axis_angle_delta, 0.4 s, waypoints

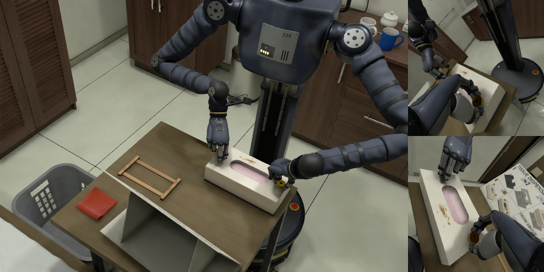R 330 -74 877, 0 0 -100, 87 49 0, 22, tips 13 28 124, 24 65 125, 7 65 125, -10 42 56, -22 42 51. L 357 161 876, 0 0 -100, 56 83 0, 22, tips 16 -28 124, 23 -65 125, 6 -64 125, -10 -43 56, -22 -42 51. Base. Camera 1347 292 1974, -67 -29 -69, -44 90 5

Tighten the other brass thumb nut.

right position: 0.1 0.2 0.0; rotation: 0.00 -0.01 -1.00 48.9; gripper: 0.7; thumb: 0.4 1.5 -0.4; index: -0.1 -0.4 -0.1; middle: 0.0 -0.6 -0.2; ring: 0.0 0.0 0.0; little: 0.1 -0.1 0.0
left position: 0.1 0.0 0.0; rotation: 0.00 0.00 -1.00 48.9; gripper: 0.7; thumb: -0.1 -1.5 -0.4; index: -0.1 0.7 -0.2; middle: 0.0 0.7 -0.3; ring: 0.0 0.0 0.0; little: 0.0 0.0 0.0
